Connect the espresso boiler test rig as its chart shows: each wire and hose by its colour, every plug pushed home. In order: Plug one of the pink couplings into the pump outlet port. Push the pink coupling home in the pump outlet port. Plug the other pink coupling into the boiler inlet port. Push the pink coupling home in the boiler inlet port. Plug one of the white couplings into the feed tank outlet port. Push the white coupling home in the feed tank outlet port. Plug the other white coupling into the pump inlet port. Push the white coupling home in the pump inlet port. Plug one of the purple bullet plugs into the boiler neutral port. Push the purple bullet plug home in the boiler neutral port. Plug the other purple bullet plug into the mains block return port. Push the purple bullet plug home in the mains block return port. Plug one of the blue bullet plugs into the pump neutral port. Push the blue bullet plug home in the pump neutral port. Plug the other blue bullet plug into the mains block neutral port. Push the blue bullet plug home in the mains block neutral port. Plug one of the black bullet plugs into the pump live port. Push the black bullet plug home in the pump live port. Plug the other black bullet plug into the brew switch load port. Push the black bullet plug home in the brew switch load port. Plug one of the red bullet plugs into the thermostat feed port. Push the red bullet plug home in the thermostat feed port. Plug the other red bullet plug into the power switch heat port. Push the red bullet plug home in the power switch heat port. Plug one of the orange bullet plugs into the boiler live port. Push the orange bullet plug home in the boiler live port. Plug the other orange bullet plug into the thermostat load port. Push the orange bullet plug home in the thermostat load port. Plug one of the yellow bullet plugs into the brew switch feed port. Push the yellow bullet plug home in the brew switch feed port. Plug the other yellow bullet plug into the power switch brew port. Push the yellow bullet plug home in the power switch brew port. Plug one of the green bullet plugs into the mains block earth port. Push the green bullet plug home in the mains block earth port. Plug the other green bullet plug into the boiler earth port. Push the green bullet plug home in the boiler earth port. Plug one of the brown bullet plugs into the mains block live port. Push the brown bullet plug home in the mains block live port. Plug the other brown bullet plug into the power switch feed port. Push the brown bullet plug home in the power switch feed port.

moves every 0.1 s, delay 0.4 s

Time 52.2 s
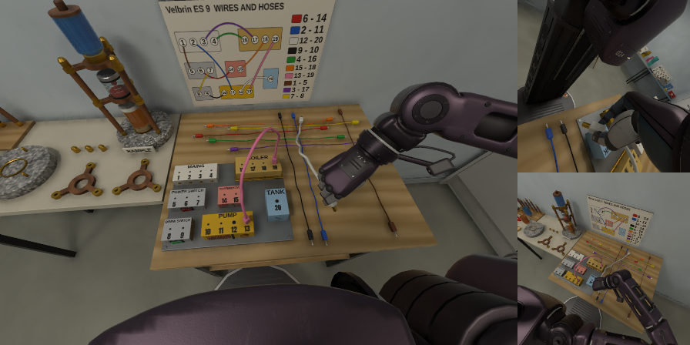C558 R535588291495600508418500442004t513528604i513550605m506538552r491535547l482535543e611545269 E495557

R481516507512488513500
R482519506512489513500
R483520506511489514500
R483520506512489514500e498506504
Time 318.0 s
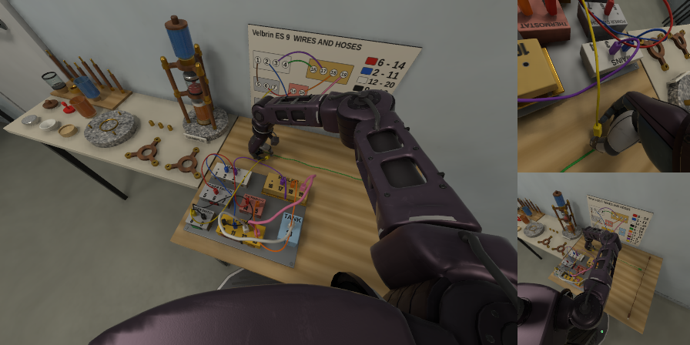C558 R506640356550586508414551492015t513520604i513558605m506537562r492534556l482533550e548562317 E495557

Rt500505500i500497500
Rt500504500i500497500
Rt500504500i500497500
Rt500504500i500497500
Rt500504500i500496500
Rt499504500
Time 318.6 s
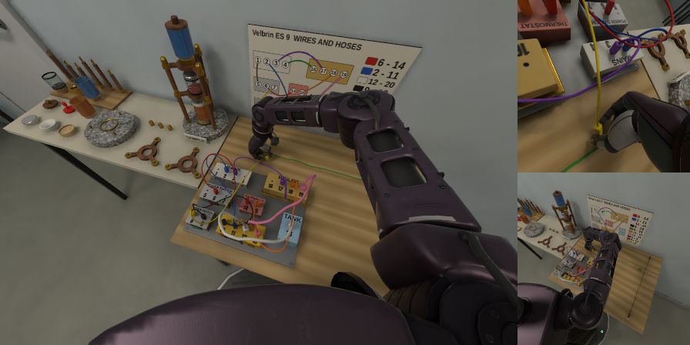C558 R506640356551586508414551492009t513524604i513556605m506537562r492534556l482533550e548562317 E495557

Rt499504500i500496500
Rt500504499i500497499
Rt501509497i501491497m500500498r500500498l501501499
Rt502514494i502486495m500500497l501500498
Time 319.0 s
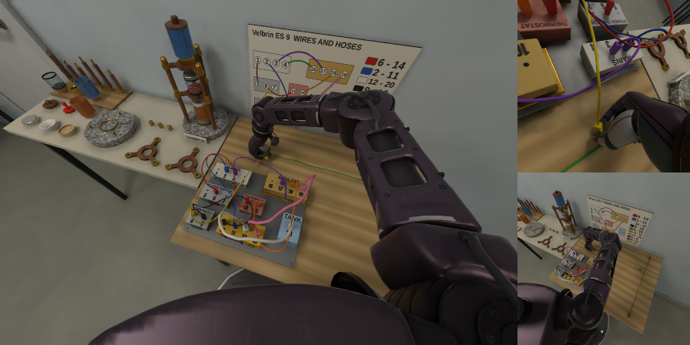C558 R506640356551586508414551492004t513528604i513553605m506537562r492534556l482533550e548562317 E495557

Rr500500497l501500498
Rt502515495i503485495m500500497l500500498
Rr500500498l500500498
Rm500500497r500500498l500500498
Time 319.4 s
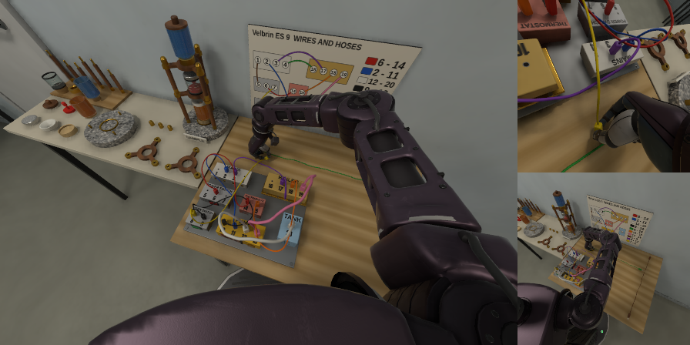C558 R506640356550586508414551492001t513530605i513551605m506537562r492534555l482533549e548562317 E495557

hold
R499498499m500500497r500500498l500501498
R499491499e501492501
R499481499m500500498r500500498l500501498e504486501
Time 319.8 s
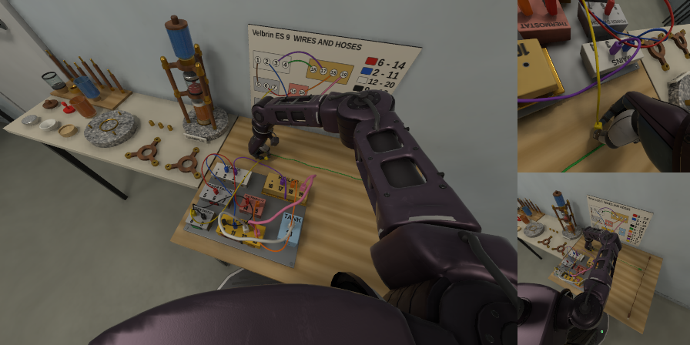C558 R506640356550586508414551492000t513531604i514550605m506537558r492533552l482533547e548562317 E495557

R499470498497501502500m500500498r500501498e508481500
R498462498494502504500
R498453498491503506500
R498448498489504506500
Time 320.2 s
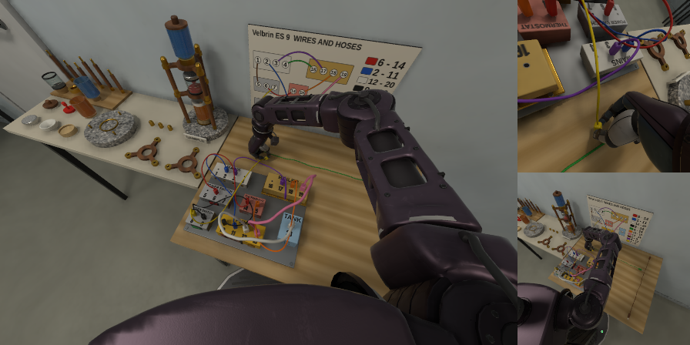C558 R506639356550586508414551492000t513531605i515550606m506537555r492533550l482534545e548561317 E495557

R496443496487504507500t503514494m500501499r499501499l500501499
R493444492486504507500e498469498
R487448484486503507500e496470499
R480454476486503507500e497475498
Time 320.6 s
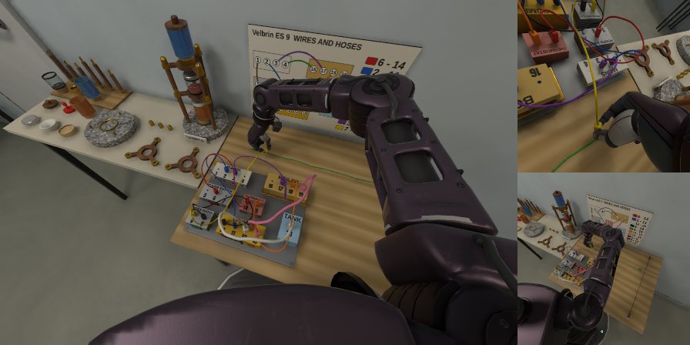C558 R506626355547588501412547491000t513531605i515550606m506537553r492534548l482534543e551554317 E495557

R473466467486502507500
R468477461486502507500
R465490458485502507500
R463497456485502507500
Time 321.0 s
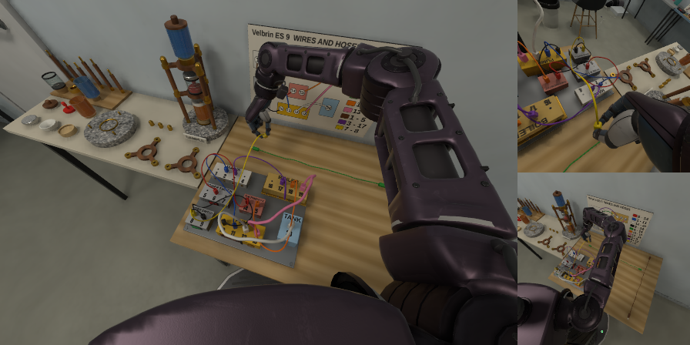C558 R503605352538591484408536488000t514531604i515550606m506538552r491535547l482535543e551544317 E495557

R464506456485501507500e492513503
R465514457485500506500e489517503
R469526463485500506500e488528503
R475536471485500506500e489537501
